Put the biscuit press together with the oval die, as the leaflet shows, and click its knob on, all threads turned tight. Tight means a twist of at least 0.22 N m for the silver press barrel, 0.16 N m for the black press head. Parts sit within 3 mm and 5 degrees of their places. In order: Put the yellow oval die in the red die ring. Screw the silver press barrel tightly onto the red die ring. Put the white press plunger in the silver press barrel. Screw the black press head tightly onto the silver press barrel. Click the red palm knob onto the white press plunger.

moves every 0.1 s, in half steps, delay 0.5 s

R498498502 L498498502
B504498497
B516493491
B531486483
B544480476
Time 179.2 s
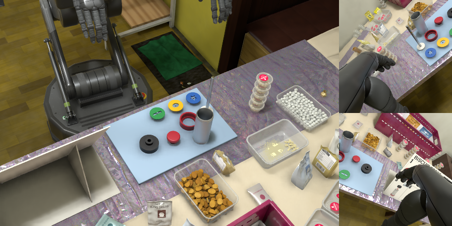C550 R458704493500600500540500408096t515488623i521606624m504606625r487607622l472604602e374677498 L543726545500600499460500592096t515512623i521394624m504394625r487393622l472396602e576717621

B550477471
B551476470
B545479474
B533485481
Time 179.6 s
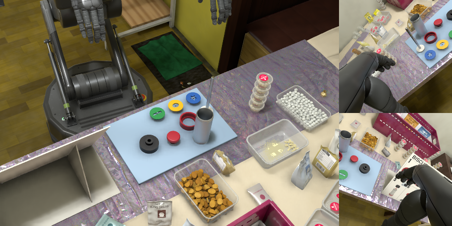C550 R456703488500600499538499407096t515488623i521606624m504606625r487607622l472604602e371677493 L541726538500600499462501592096t515512623i521394624m504394625r487393622l472396602e577717611

L499494512 B518492489
hold
hold
hold
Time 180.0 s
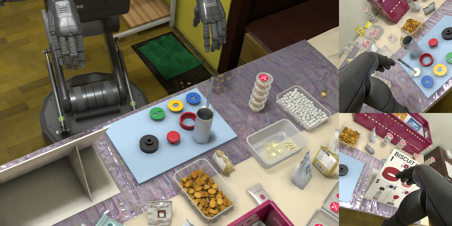C550 R445705462500600501530501405096t515488623i521606624m504606625r487607622l472604602e361677477 L534727505500600500469500595096t515512623i521394624m504394625r487393622l472396602e576717578

hold
hold
hold
hold
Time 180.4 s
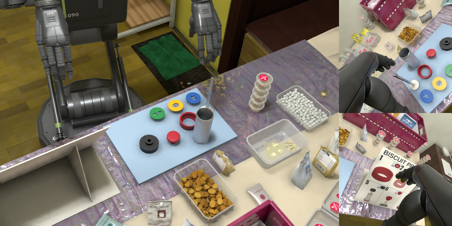C550 R442704459500600500528500404096t515488623i521606624m504606625r487607622l472604602e359676474 L532726501500600499471501596096t515512623i521394624m504394625r487393622l472396602e575717571

hold
hold
hold
hold
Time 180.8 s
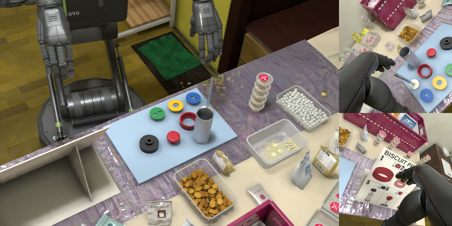C550 R442705458500600501528501404096t515488623i521606624m504606625r487607622l472604602e359677474 L532727499500600500471500596096t515512623i521394624m504394625r487393622l472396602e575717570

R500500502500500498500
R505500507504500496500
R513504513507500491500
R522506518512500485500e500500500
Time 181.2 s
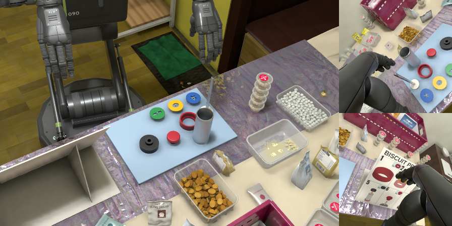C550 R442704458500600500528500404096t515488623i521606624m504606625r487607622l472604602e359677474 L532726500500600500471500596096t515512623i521394624m504394625r487393622l472396602e575717570

R530510525516500481500
R537510532522500478500e504500498
R546512541527500475500e505506494
R552508547533502469500e504504496
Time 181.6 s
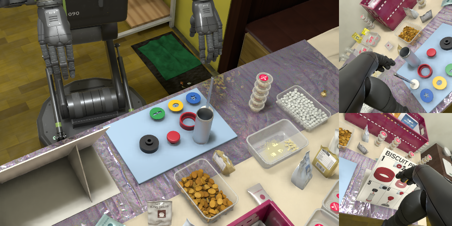C550 R445705460504600504528502404096t515488623i521606624m504606625r487607622l472604602e359677473 L532726500500600500471500596096t515512623i521394624m504394625r487393622l472396602e575717570

R557506554540504466500e505508494
R558498560546508462500e505508494
R560492564552510461500e507508495
R561482570560514460500e505508494
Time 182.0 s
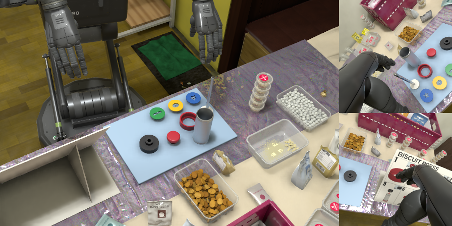C550 R452707466517597517529511405096t515488623i521606624m504606625r487607622l472604602e360677473 L532726500500600500471500596096t515512623i521394624m504394625r487393622l472396602e575717570

R563472571568518461500e511508493
R562460566576520461500e511508493
R560450562584524462500e507514491
R555440552592526463500e507516491
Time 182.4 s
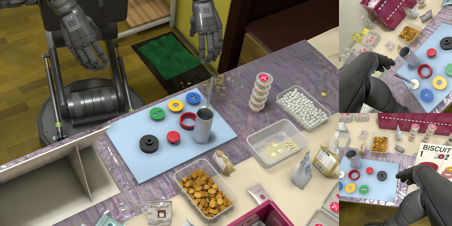C550 R466707478541580543530533410096t515488623i521606624m504606625r487607622l472604602e361679472 L532726500500600500471500596096t515512623i521394624m504394625r487393622l472396602e575717570

R553430537600528466500e509514491
R546422519603530470500e509510493
R542420500611532473500e509514491
R536424480617534476500
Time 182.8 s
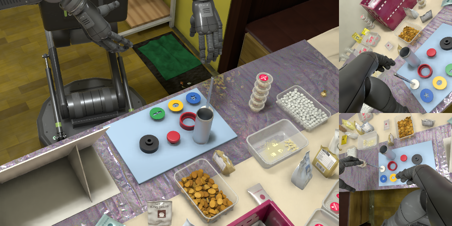C550 R481697494568529568533570437096t515488623i521606624m504606625r487607622l472604602e363680470 L532726500500600500471500596096t515512623i521394624m504394625r487393622l472396602e575717570

R530430457621536478500
R522438436625536478500
R518446419631536479500
R513456407635534479500
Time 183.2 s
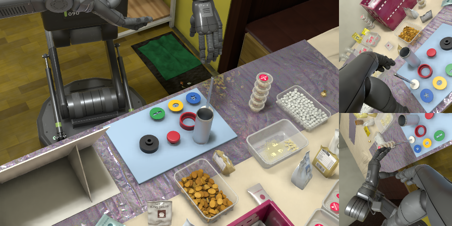C550 R492679496581468549541591491096t515488623i521606624m504606625r487607622l472604602e365682469 L532726500500600500471500596096t515512623i521394624m504394625r487393622l472396602e575717570

R508464400637534479500
R502476402635532479500
R497490411631532479500e522484502
R492506421627532477500e522480504
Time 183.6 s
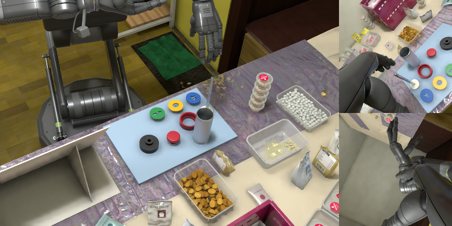C550 R497667483580440493556569545096t515488623i521606624m504606625r487607622l472604602e367684467 L532726500500600500471500596096t515512623i521394624m504394625r487393622l472396602e575717570

R489520433619534478500e523476506
R483532446613536479500e525476507
R480544460610538481500e525478507
R475552473602542480500e523480506
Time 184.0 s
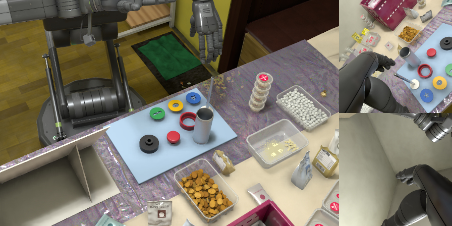C550 R498664460563470429575502566096t515488623i521606624m504606625r487607622l472604602e372683467 L532726500500600500471500596096t515512623i521394624m504394625r487393622l472396602e575718570

R473558485594544483500e523482506
R470558499588546487500e523476510
R467554513581544490500e521478510
R464552522573546491500e519480510
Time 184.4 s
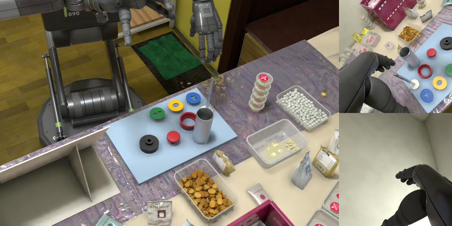C550 R494675447540537416583447517096t515488623i521606624m504606625r487607622l472604602e376678468 L532726500500600500471500596096t515512623i521394624m504394625r487393622l472396602e575717570

R463548526565546494500e519484508
R463544532558544500500e519484508
R462536534552540501500e517482510
R464530537544538504500
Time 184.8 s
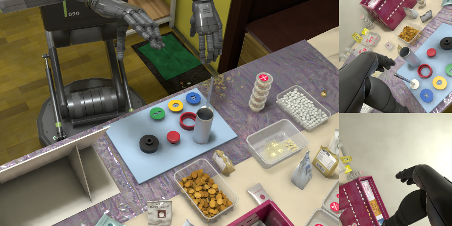C550 R488687447524575438576446464096t515488623i521606624m504606625r487607622l472604602e380674470 L532726500500600500471500596096t515512623i521394624m504394625r487393622l472396602e575718570

R466526537538534506500
R468520535532530505500
R471514529526526505500
R475512526521522506500
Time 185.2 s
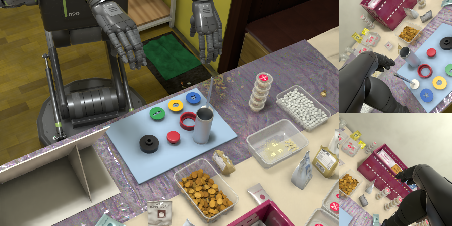C550 R479698455511596473554471421096t515488623i521606624m504606625r487607622l472604602e383671472 L532726500500600500471500596096t515512623i521394624m504394625r487393622l472396602e575717570

R480508522518518506500
R486504519512514505500
R489500513508508503500
R493500507504504502500
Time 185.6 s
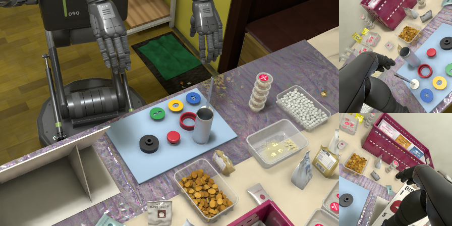C550 R473703462504600492537491408096t515488623i521606624m504606625r487607622l472604602e385670472 L532726500500600500471500596096t515512623i521394624m504394625r487393622l472396602e575717570

hold
hold
hold
hold
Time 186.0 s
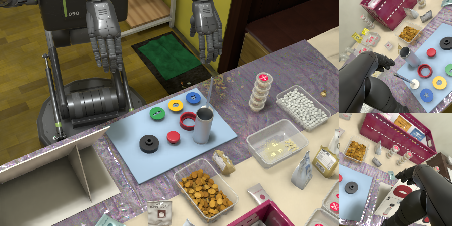C550 R471704466500600500529500404096t515488623i521606624m504606625r487607622l472604602e387669473 L532726500500600500471500596096t515512623i521394624m504394625r487393622l472396602e575717570

hold
R496496502
hold
R496496502
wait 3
Li501500500r500508501l500501501
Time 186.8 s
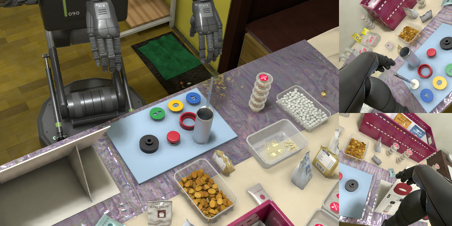C550 R471704466500600500529500404096t515488623i521606624m504606625r487607622l472604602e387669473 L532726500500600500471500596096t515512623i521394624m504394625r487393622l472396602e575717570

Li502500500m501500500r500538496l502520507
Li502500500m502500500r502563471l505552499
Lr502554450l507563471
Lr502528451l505542452
Li501500500r501505472
Ll500500484
Lr500499497l501500498
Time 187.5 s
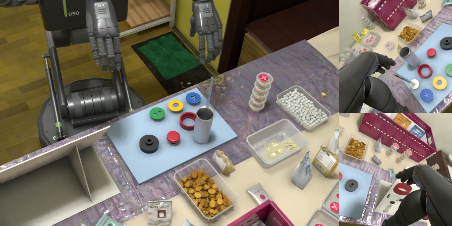C550 R471704466500600500529500404096t515488623i521606624m504606625r487607622l472604602e387669473 L532726500500600500471500596096t515512623i522395624m505394625r487418621l473407607e575717570

Lr500500499l501500498
Ri501500500r500492501l500498501 Lr500500499l500499497
Ri502500500m501500500r500462496l502480507
Rm502500500r502437471l505448498 Ll500500499
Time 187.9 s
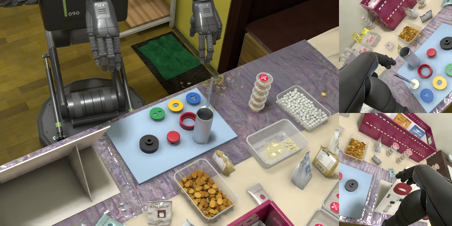C550 R471704466500600500529500404096t515488623i521606624m504606625r487607622l472604602e387669473 L532726500500600500471500596096t515512623i524395624m506394625r490460568l478461563e575717570

Ri502500500m502500500r502446450l507438471
Rr502472451l505458452
Rr501495472
Rl501500484
Rr500501497l501500498
